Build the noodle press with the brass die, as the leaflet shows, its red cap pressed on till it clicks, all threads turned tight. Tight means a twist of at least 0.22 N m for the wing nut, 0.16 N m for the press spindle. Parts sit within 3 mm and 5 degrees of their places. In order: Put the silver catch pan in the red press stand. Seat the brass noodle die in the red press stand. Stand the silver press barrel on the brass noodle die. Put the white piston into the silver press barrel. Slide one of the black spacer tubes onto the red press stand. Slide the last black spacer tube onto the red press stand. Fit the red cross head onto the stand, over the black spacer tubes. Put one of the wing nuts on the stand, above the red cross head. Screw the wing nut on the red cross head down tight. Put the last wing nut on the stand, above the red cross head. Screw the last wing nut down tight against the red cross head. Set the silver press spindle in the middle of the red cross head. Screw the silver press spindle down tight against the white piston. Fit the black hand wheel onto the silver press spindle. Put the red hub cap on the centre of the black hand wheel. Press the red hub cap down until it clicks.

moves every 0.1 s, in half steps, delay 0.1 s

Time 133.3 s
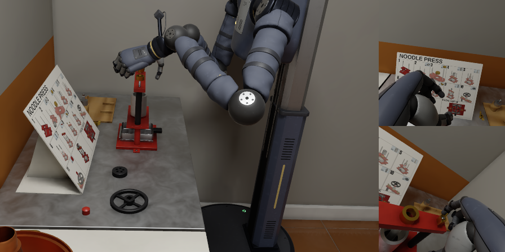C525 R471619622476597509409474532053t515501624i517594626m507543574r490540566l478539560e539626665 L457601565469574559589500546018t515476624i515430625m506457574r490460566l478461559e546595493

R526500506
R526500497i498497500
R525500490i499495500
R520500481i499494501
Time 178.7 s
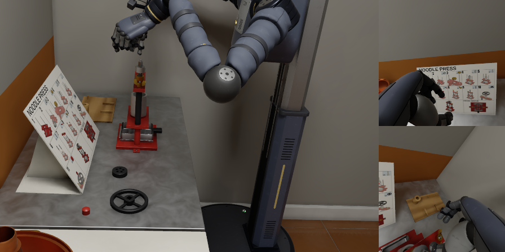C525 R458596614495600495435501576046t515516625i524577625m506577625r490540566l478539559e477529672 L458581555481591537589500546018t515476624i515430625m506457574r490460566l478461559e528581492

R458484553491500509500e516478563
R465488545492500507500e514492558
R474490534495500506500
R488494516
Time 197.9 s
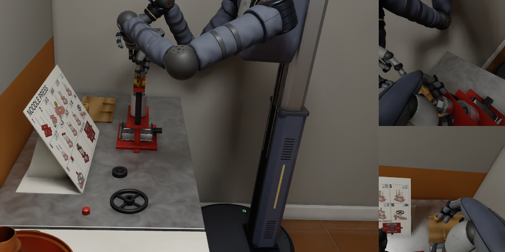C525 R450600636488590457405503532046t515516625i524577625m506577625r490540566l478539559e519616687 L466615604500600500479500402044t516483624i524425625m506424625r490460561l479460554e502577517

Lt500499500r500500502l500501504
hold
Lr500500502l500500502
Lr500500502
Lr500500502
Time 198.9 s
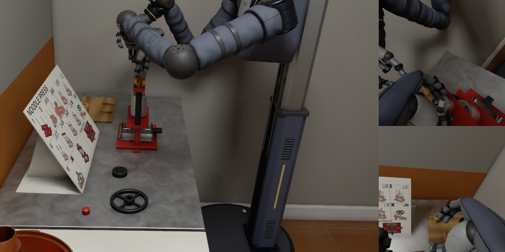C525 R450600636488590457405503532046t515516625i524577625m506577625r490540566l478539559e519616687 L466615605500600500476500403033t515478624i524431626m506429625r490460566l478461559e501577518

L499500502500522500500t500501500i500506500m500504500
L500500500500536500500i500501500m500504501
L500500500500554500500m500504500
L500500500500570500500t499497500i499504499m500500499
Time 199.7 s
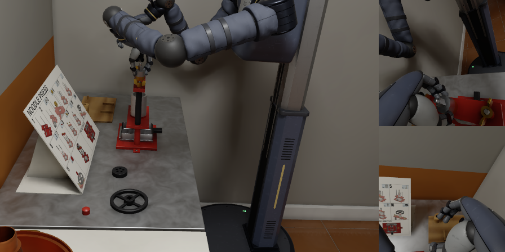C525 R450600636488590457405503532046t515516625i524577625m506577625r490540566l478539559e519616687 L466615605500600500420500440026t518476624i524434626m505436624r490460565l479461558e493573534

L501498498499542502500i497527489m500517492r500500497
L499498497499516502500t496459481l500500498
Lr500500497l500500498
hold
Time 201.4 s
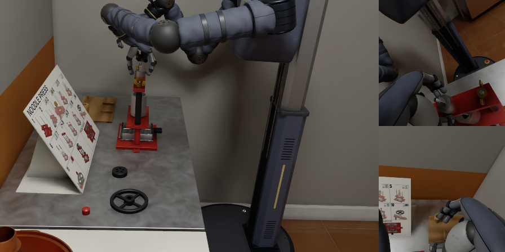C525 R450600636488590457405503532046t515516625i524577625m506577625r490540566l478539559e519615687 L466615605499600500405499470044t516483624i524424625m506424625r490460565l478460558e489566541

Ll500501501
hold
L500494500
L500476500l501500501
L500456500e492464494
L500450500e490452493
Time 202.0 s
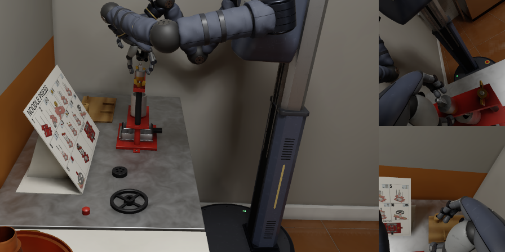C525 R450600636488590457405503532046t515516625i524577625m506577625r490540566l478539559e519615687 L466613605499600500405499470044t516483624i524424625m506424625r490460566l478461559e489565541

L501458498e494464495
L501476498
L500492500
hold
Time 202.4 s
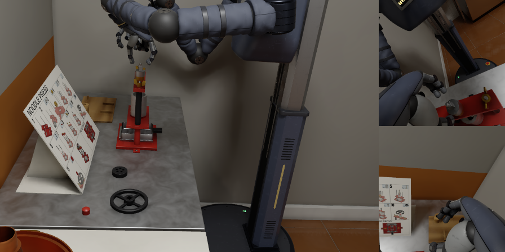C525 R450600636488590457405503532046t515516625i524577625m506577625r490540566l478539559e519616687 L466604605499600500405499470044t516483624i524424625m506424625r490460566l479461560e488558539

hold
Lt499500500
Lt499503501i499495501m500505498
Lt499513502i496485502m499517487
Lt500522500i495476500m499529469
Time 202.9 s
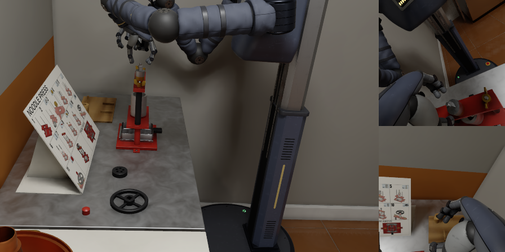C525 R450600636488590457405503532046t515516625i524577625m506577625r490540566l478539559e519616687 L466604605499600500405499470046t515485625i523421626m506428623r490460566l479461560e488558540

Lt500524498i494478497m500525461
Li495487496m501512470
Lt500508498m501503482
Lm501500492
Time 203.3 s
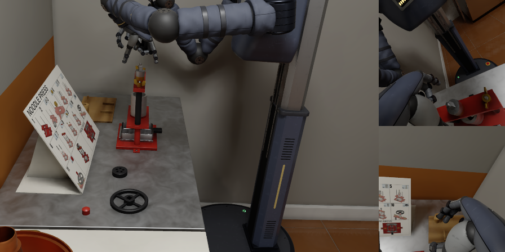C525 R450600636488590457405503532046t515516625i524577625m506577625r490540566l478539559e519616687 L466604605499600500405499470070t515510624i516396624m506456581r490460566l479461560e488558540

Lm500500495
L502500496500498500500t500492501i499509502m500500498
L507502486499484497500t500484501i499519502
L513506473500468496500t500485501
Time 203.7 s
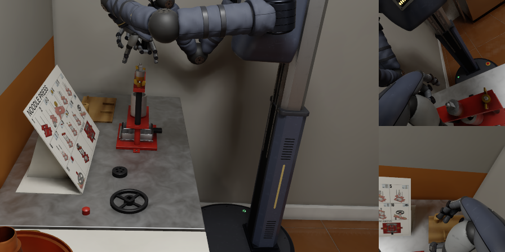C525 R450600636488590457405503532046t515516625i524577625m506577625r490540566l478539559e519616687 L466604604499600500405499468064t515507624i515401625m506456574r490460566l479461560e488558539

L515508465501462494500t500488500i500512500
L516508463501462494500t500487500i500511500
L516508468499462493500t500494500i500505500e525510439
L514508471499460493500t501481498i502518498m500500498r500499498l500500498e526508442
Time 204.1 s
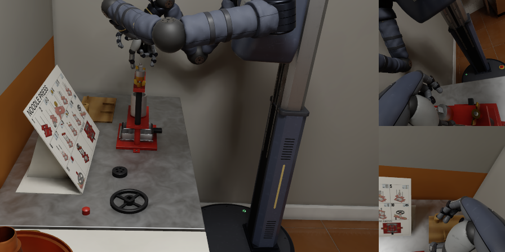C525 R450600636488590457405503532046t515516625i524577625m506577625r490540566l478539559e519616687 L469606597504600500418503444036t515489625i515419625m506456574r490460566l479461560e492562527

L513506473499460493500t500497500i500503500m501500500r501500500l500500499e528504442
L514506471501462494500t500501500i500501500m500500501r500500501l500500501
L514506471501462494500t499504501i499494501m500500501r500500501l500500501
L512506470500462496500t500501500
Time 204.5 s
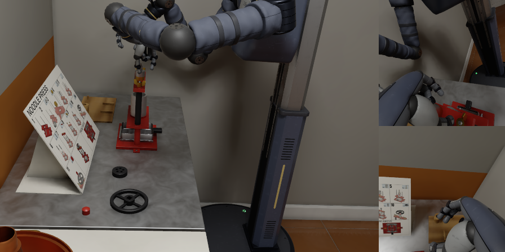C525 R450600636489590457405503532046t515516625i524577625m506577625r490540566l478539559e519616687 L472607591508600501437506422028t515484624i515425625m506457574r490460566l479461560e498563515

L511506472498462495500
L512506475499460493500
L512506475501460494500
L511506472501462494500
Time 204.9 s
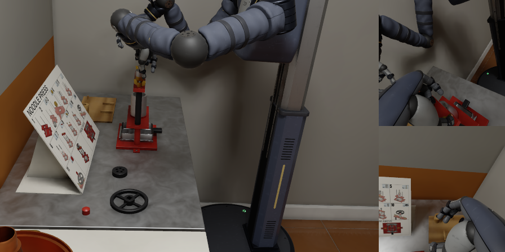C525 R450600636489590457405503532046t515516625i524577625m506577625r490540566l478539559e519616687 L475609585512599504466508406029t515484624i515423626m506457574r490460566l478461560e508565501

L513506473499462493500
L512506475498462495500e543492457
L512506475500462496500e545488458
L512506475501462494500
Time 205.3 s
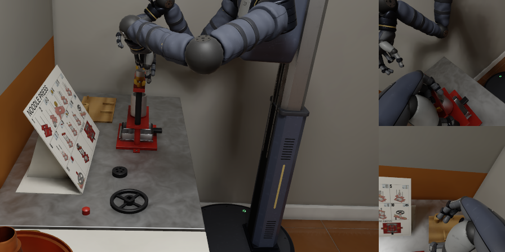C525 R450600636488590457405503532046t515516625i524577625m506577625r490540566l478539559e519616687 L477610580515599507491509401029t515484624i515423626m506457574r490460566l478461560e515564494

L513506473499462493500
L513506473498462495500
L513506473500462496500
L513506473501460494500
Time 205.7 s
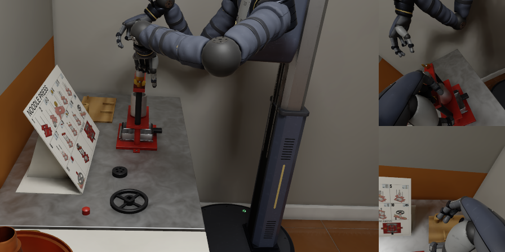C525 R450600636488590457405503532046t515516625i524577625m506577625r490540566l478539559e519616687 L480611575516598511520508402029t515484624i515423626m506457574r490460566l478461560e525562487

L511506472499460493500
L513508473498462495500
L513508473498462495500
L514506471501462494500
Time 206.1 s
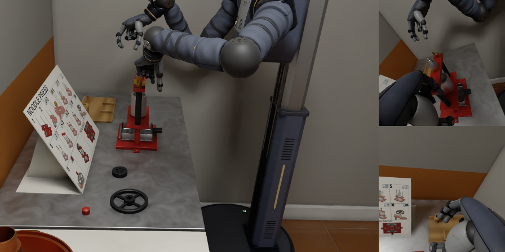C525 R450600636489590457405503532046t515516625i524577625m506577625r490540566l478539559e519616687 L483613569517597516547506412029t515484624i515423626m506457574r490460566l478461560e535560481

L515506469501462494500
L515508469498462495500
L513510469500460496500
L512512466500460496500
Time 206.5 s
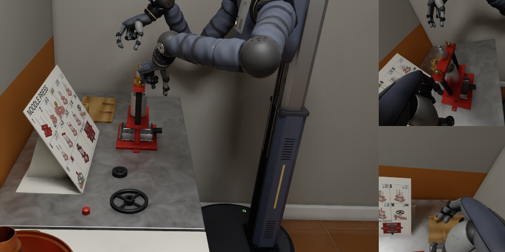C525 R450600636488590457405503532046t515516625i524577625m506577625r490540566l478539559e519616687 L486615562515597521573503432029t515484624i515423626m506457574r490460566l478461560e548557476

L512516466502462496500
L510518465502462496500
L509522464503460499500
L507524463503460499500
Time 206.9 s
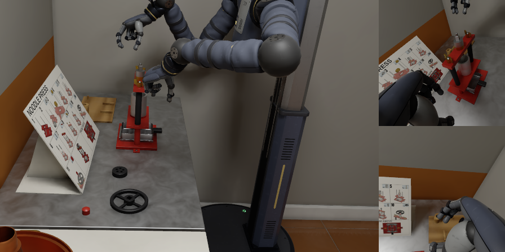C525 R450600636488590457405503532046t515516625i524577625m506577625r490540566l478539559e519616687 L488618555511596526588502452029t515484624i515423626m506457574r490460566l478461560e556555474

L505528462504462500500
L502530463504462502500
L501530465504460502500
L499530466505460504500
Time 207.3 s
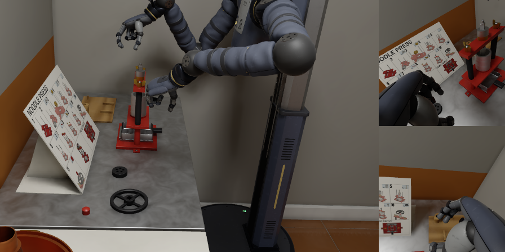C525 R450600636488590457405503532046t515516625i524577625m506577625r490540566l478539559e519616687 L489624547503595530598504479029t515484624i515423626m506457574r490460566l478461560e564553473

L498530468505460504500
L498530468505460504500
L497528470505460504500
L499528470505462504500
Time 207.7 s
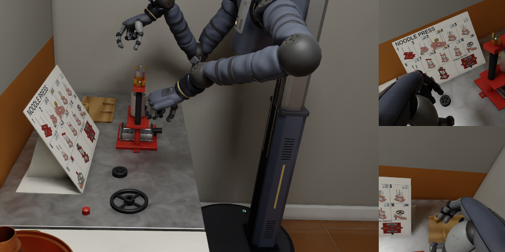C525 R450600636488590457405503532046t515516625i524577625m506577625r490540566l478539559e519616687 L488630540491594533599507509029t515484624i515423626m506457574r490460566l478461560e567554473

L500528473505462504500
L501530471504460502500
L499528470504460502500
L498528472505460504500
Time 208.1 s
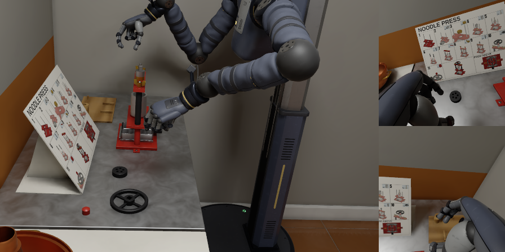C525 R450600636488590457405503532046t515516625i524577625m506577625r490540566l478539559e519616687 L487636534479593532593508537029t515484624i515423626m506457574r490460566l478461560e566556473

L499528475505462504500e482522505
L500528473505462504500
L498526472505460504500
L502528474504460502500
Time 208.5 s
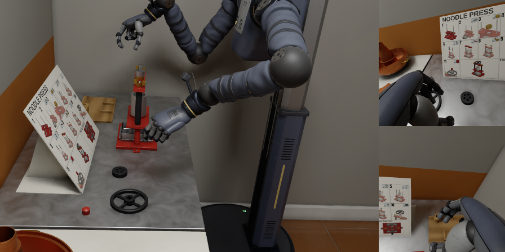C525 R450600636488590457405503532046t515516625i524577625m506577625r490540566l478539559e519616687 L487642528468591527578509562029t515484624i515423626m506457574r490460566l478461560e563561474

L499526475503462504500
L499526475505462504500
L499528475505460504500
L500528473505460504500
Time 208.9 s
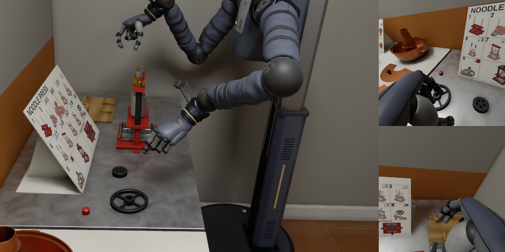C525 R450600636488590457405503532046t515516625i524577625m506577625r490540566l478539559e519616687 L486649522457588518553508584029t515484624i515423626m506457574r490460566l478461560e560570476

L500530473505462503500
L498530472504462502500
L497530474503462504500
L496530471505460504500e479530516
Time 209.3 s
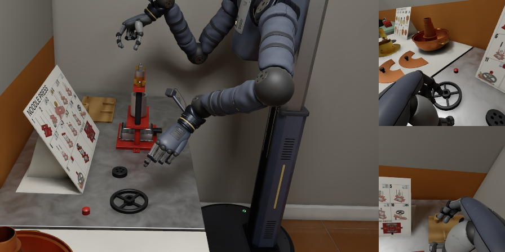C525 R450600636488590457405503532046t515516625i524577625m506577625r490540566l478539559e519616687 L485655515451587508527506596029t515484624i515423626m506457574r490460566l478461560e557577480

L499530470505460503500
L497530470505462503500
L497532470503462504500e500544522
L495534469503462504500e512552526
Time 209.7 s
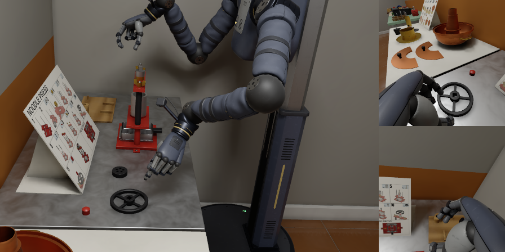C525 R450600636488590457405503532046t515516625i524577625m506577625r490540566l478539559e519616687 L484661509448585498502503600029t515484624i515423626m506457574r490460566l478461560e554581482

L498536468505462503500e515552528
L498532468505464504500e514546527
L499520479501478503500e508530520
L499506493500492500500
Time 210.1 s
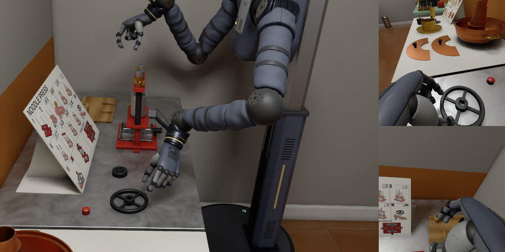C525 R450600636488590457405503532046t515516625i524577625m506577625r490540566l478539559e519616687 L484668502448584487476500597029t515484624i515423626m506457574r490460566l478461560e557592488

L500500500
hold
L496502500t500499500i500502500
L480512495e497514510
L466524492500502500500i500501500e497528521
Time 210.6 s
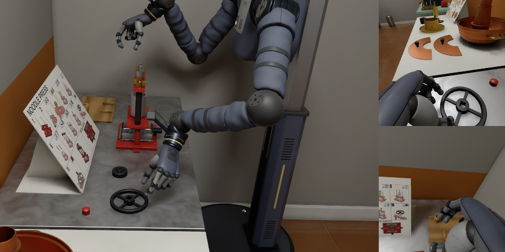C525 R450600636488590457405503532046t515516625i524577625m506577625r490540566l478539559e519616687 L484668502448585486475500597029t515484624i515423626m506457574r490460566l478461560e557594489

L461530492t500499500e498534528
L464528491e497534530
L472526493e499530529
L480520495e504526524
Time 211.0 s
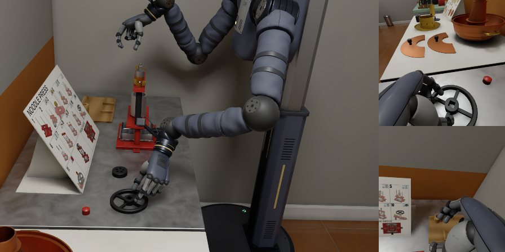C525 R450600636488590457405503532046t515516625i524577625m506577625r490540566l478539559e519616687 L476674500448585487475500597027t515483624i515424626m506457574r490460566l478461560e556600494

L490512497e504516515
hold
hold
hold
